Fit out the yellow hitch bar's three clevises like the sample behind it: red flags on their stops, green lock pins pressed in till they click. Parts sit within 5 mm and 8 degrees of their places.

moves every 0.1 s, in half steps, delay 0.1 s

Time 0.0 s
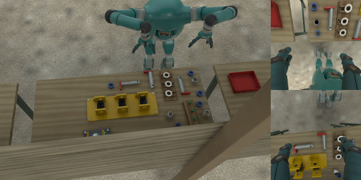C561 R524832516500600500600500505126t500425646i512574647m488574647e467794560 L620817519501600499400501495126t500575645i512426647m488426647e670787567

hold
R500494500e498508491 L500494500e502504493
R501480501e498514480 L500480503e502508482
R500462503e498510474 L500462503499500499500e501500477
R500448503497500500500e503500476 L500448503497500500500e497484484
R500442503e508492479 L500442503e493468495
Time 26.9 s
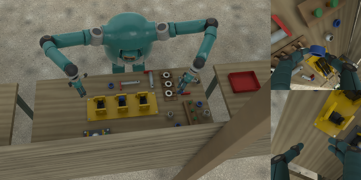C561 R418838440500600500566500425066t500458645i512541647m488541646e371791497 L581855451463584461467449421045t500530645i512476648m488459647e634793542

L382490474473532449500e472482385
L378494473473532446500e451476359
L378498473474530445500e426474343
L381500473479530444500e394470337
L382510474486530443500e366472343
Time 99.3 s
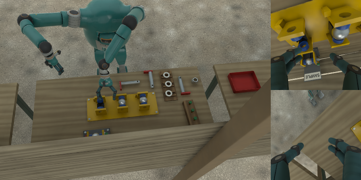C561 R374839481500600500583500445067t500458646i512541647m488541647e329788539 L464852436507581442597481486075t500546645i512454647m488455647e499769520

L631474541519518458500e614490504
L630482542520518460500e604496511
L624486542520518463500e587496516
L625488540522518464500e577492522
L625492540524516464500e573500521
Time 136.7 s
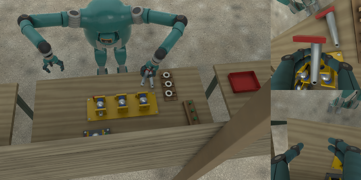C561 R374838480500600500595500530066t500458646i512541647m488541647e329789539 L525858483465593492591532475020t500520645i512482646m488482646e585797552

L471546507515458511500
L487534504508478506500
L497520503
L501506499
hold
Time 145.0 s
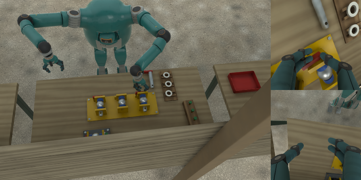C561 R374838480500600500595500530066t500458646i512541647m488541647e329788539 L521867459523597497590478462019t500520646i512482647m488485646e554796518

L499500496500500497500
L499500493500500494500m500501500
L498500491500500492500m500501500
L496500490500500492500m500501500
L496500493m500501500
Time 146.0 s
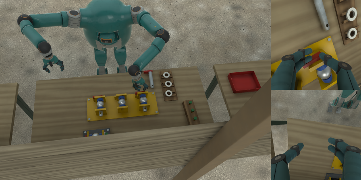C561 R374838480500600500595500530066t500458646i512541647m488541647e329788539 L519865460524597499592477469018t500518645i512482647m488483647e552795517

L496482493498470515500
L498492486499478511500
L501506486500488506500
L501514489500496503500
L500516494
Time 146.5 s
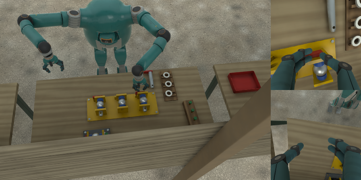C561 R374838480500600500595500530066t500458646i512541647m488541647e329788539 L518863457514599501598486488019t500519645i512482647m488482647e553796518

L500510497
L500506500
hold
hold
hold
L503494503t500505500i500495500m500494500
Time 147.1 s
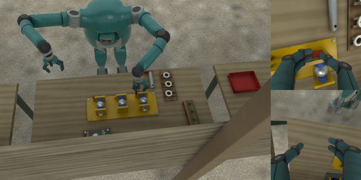C561 R374838480500600500595500530066t500458646i512541647m488541647e329788539 L518864457514599501598486488019t500519645i512482647m488483646e553797517

L502482509t500513500i500487500m500483500
L509460525499498501500
L519448548498494504500i500491500m500491500
L541460584498488507500m500498500
L559484613498484510500e600478596
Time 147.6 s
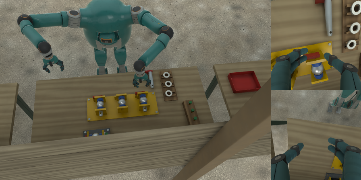C561 R374838480500600500595500530066t500458646i512541647m488541647e329788539 L521856465512599500599488491045t500531645i512470647m488468646e558793522

L567516625499482511500e602490610
L563542621501482513500
L552568599501482513500
L537574571500486508500
L522562542501492504500
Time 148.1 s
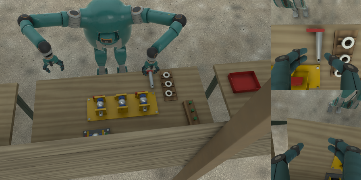C561 R374838480500600500595500530066t500458646i512541647m488541647e329789539 L537866494502600500600498507045t500532645i512469647m488469646e582792549

L509538516
L501516501501498501500
hold
L500500500500500500500
hold
hold
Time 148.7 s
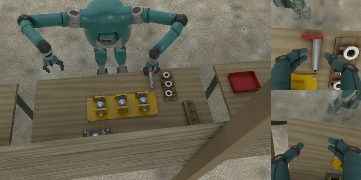C561 R374838480500600500595500530066t500458646i512541647m488541647e329789539 L538873497500600500600500510045t500532645i512469647m488469646e585795553

L501508499t500498500i500502500m500502500
L501518499t500489498i500509498m500508499
L500532500t500498500i500503500m500502500
L500542500497500500500t500488497i500510498m500510498
L500540500t500504502i500498501m500499501
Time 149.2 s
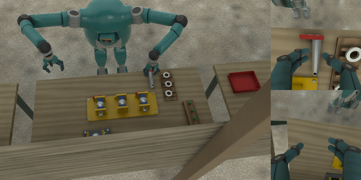C561 R374838480500600500595500530066t500458646i512541647m488541647e329789539 L539878497500600500600500510035t500526644i512474646m488473646e585796552

L500530500
L500520500t500507502i500495501m500496501
L501512499t500503500
L500506500
L500502500
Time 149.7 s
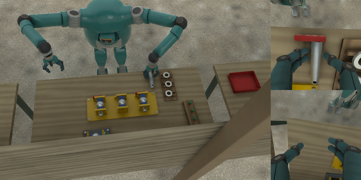C561 R374838480500600500595500530066t500458646i512541647m488541647e329789539 L539884497500600499600500510040t500529646i512472647m488472647e585799551

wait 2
Lt500495500i500505500m500505500
L500500500500502500500
Lt500495500i500505500m500505500
Lt500495500i500505500m500505500
Lt500495500i500505500m500505500
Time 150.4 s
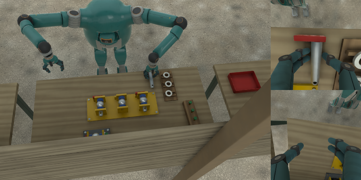C561 R374838480500600500595500530066t500458646i512541647m488541647e329789539 L539884497500600499600500509030t500524645i512477647m488477647e585799551

Lt500495500i500505500m500505500
Lt500501500i500505500m500505500
Lt500493498i500505499m500505499
Lt500480492i500514495m500514495
Lt500469484i500522490m500522490
Lt500467482i500525488m500524488
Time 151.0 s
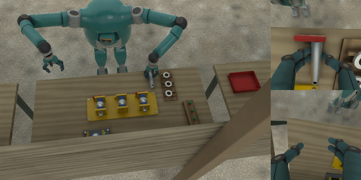C561 R374838480500600500595500530066t500458646i512541647m488541647e329789539 L539884497500600499600500509022t500521645i512481647m488482647e585799551

Li500526488m500525488
Lt500468483i500525489m500525489
hold
L500496500
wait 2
L500488500
L499482499e499488501
L499472499e498482504
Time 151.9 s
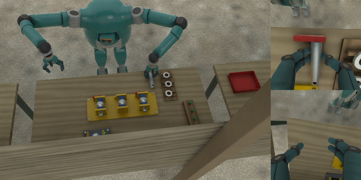C561 R374838480500600500595500530066t500458646i512541647m488541647e329789539 L539884497500600499600500509021t500520645i512482646m488482646e585799551

L496460498
L489434497498500504500
L476420495498500510500
L462412488496498514500
L449412482495498515500
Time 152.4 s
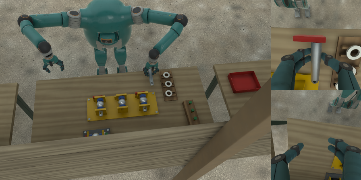C561 R374838480500600500595500530066t500458646i512541647m488541647e329789539 L536872496497600499600503509021t500520645i512482646m488482647e585795553

L435418478495498515500
L425428476495498515500
L418446475498498515500e474482462
L416460473498500515500e468486456
L409476471495500515500e467494452
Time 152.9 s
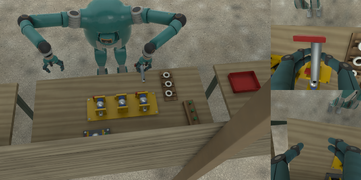C561 R374838480500600500595500530066t500458646i512541647m488541647e329789539 L518853491483598496598517511021t500520645i512482646m488482647e580790547

L407494471495498515500e463502447
L402506470496498517500e462504448
L407524471496498517500e460514447
L416542476496498517500e464526451
L430558479495498515500e471534459
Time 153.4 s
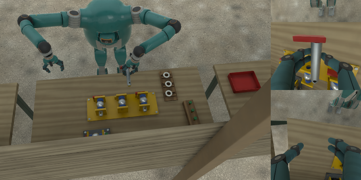C561 R374838480500600500595500530066t500458646i512541647m488541647e329789539 L493853483469595493594531511021t500520645i512482646m488482647e570791533

L451560485495498512500e483534472
L471556491497500508500e491534481
L489540497498500504500e496522490
L499522499e500510497
L501506501499500501500t500468484m500526488e501502501
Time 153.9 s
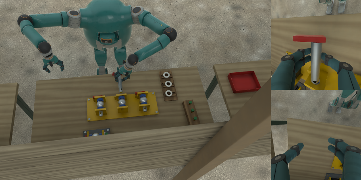C561 R374838480500600500595500530066t500458646i512541647m488541647e329789539 L481868479461592491591540511021t500520645i512482646m488482647e565799525

hold
hold
hold
hold
hold
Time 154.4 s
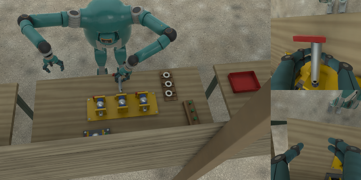C561 R374838480500600500595500530066t500458646i512541647m488541647e329788539 L481870479460591491591540511021t500520645i512482646m488482647e565800525

L503500497499500501500
L505504490498502504500
L507506483
L505502479499502501500
L504500478499502501500
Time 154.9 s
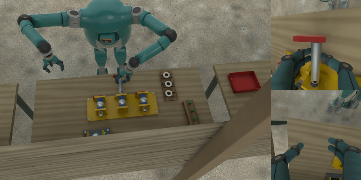C561 R374838480500600500595500530066t500458646i512541647m488541647e329788539 L481871477459591491590542510021t500520645i512482646m488482647e565801525

L504496478
L506494473
L504494469
L505496463
L506496462
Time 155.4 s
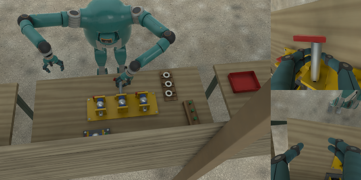C561 R374838480500600500595500530066t500458646i512541647m488541647e329788539 L482872469458590491590543509021t500520645i512482646m488482647e563804523

R500500500 L506496459
L506494459
L506496462
L506496465
L505496476
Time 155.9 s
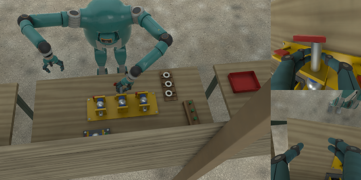C561 R374838480500600500595500530066t500458646i512541647m488541647e329788539 L483872459458590491590543509021t500520645i512482646m488482647e559806519

L504494486
hold
L503496497
hold
hold
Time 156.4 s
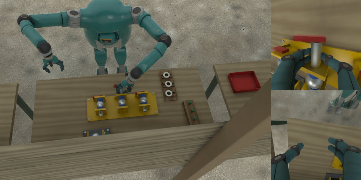C561 R374838480500600500595500530066t500458646i512541647m488541647e329788539 L484872456458590491590543509021t500520645i512482646m488482647e557807518

L500500500500500500500t500476489i500520492m500521491
Lt500491497i500507498m500507498
Lt500501500i500499500m500499500
L501498501t500502500i500498500m500498500
L504492502t500503500i500497500m500497500
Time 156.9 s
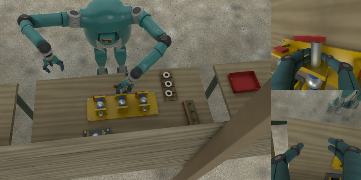C561 R374838480500600500595500530066t500458646i512541647m488541647e329788539 L484871456458590491590543509024t500522645i512480647m488480647e557807518

L507486502t500503500i500497500m500496500
L511476503t500510500i500489499m500489499
L514468504t500508500i500491499m500491499
L513470502i500493500
L510482502
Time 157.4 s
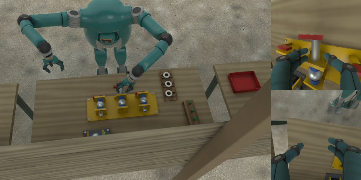C561 R374838480500600500595500530066t500458646i512541647m488541647e329788539 L486866456458590491590543509043t500531645i512470646m488470646e558805519

L504492502m500499500
hold
L500498500
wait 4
L500502500
hold
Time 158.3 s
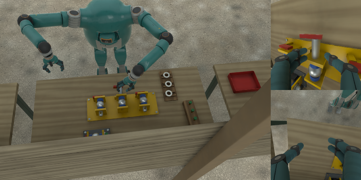C561 R374838480500600500595500530066t500458646i512541647m488541647e329788539 L487864457458590491590543509045t500532645i512469647m488469646e559804520

hold
hold
L497498508500506492500t500492500i500508500m500508500
L492496518501514480500t500489500i500512500m500511500
L486492532502526466500t500489500i500512500m500511500
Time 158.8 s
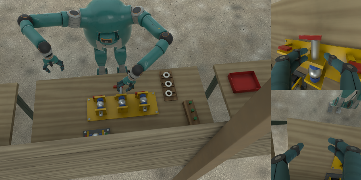C561 R374838480500600500595500530066t500458646i512541647m488541647e329788539 L487864458462592492592539506039t500528645i512472647m488472646e559803519

L482490543501536456500t500496499i500503499m500503500
L481490547501538450500t500486495i500511496m500511497
L479490548500538449500t500497499i500503499m500502499
L481494544501536453500t500489496i500510497m500509497e431458484
L484500542501532459500t500505503i500497502m500498502
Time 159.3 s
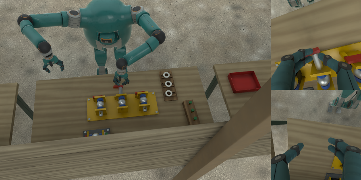C561 R374838480500600500595500530066t500458646i512541647m488541647e329788539 L483862469501600498597499475013t500515643i512484645m488484645e545794514

L489514529500522470500t500497500i500502500m500503500
L493528517501514483500t500507503i500495502m500496502
L498530507502506493500
L500524503
L500512500t500502501
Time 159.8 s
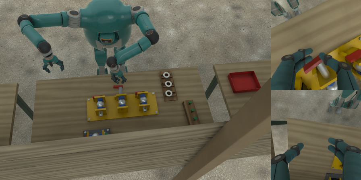C561 R374838480500600500595500530066t500458646i512541647m488541647e329789539 L482867475520598497590481461018t500518645i512483646m488483646e534791511

hold
hold
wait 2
L499498496499500499500
L499498490499500496500
L498498483
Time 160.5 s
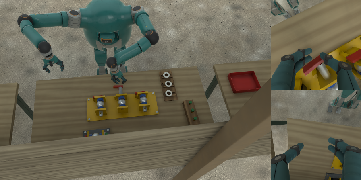C561 R374838480500600500595500530066t500458646i512541647m488541647e329789539 L481868474520598497590480461020t500519646i512482646m488482646e534791511

L500498476500500497500
L500498470500500497500
L501498462
L502500458
L502500455
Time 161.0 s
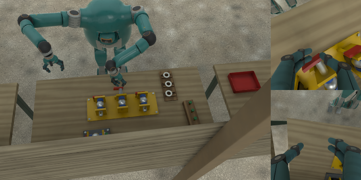C561 R374838480500600500595500530066t500458646i512541647m488541647e329789539 L482867468523597498590478462019t500518645i512482646m488482646e529793510

L502500460t500501500
L505500458
L505500455m500503500
L502502458m500505499
L502500469m500505499
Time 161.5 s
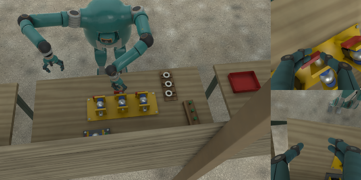C561 R374838480500600500595500530066t500458646i512541647m488541647e329789539 L483867459523597498589478461022t500520645i512482646m488479647e525796508

L501500477m500505499
Lt500499500m500506499
hold
Lm500506498
hold
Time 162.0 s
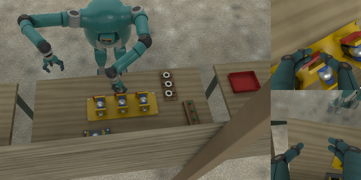C561 R374838480500600500595500530066t500458646i512541647m488541647e329789539 L483867455523597498589478461022t500520646i512482646m488481647e523797508

Lt500498500m500505498
hold
Lt500497499
hold
hold
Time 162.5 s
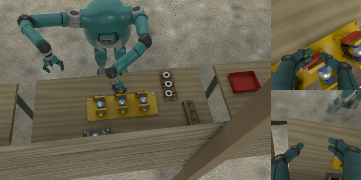C561 R374838480500600500595500530066t500458646i512541647m488541647e329789539 L483867455523597497590478461021t500520646i512482646m488483646e523797508

L499500496500500497500t500497499m500503499
L499500493500500494500
L498500489500500492500t500496498
L498500489501498489500
L496500490500500492500m500503499
L497498494499500496500t500497499
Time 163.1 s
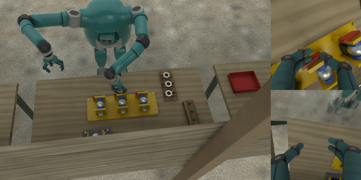C561 R374838480500600500595500530066t500458646i512541647m488541647e329789539 L483867454529596499588473462020t500519645i512482646m488482646e519798507

L496496501499496501500m500504499
L495490510497490506500
L492482512496480514500
L491476508496468520500t500499500
L494482497498468521500t500502501m500499501
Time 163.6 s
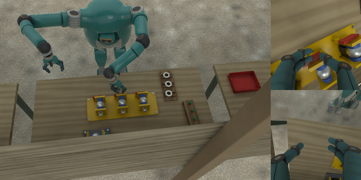C561 R374838480500600500595500530066t500458646i512541647m488541647e329789539 L482865455526597499592475469017t500517644i512482646m488484646e520796507

L498488489498474515500m500497501
L501502486500484508500
L501512489
L499516493
L500510497
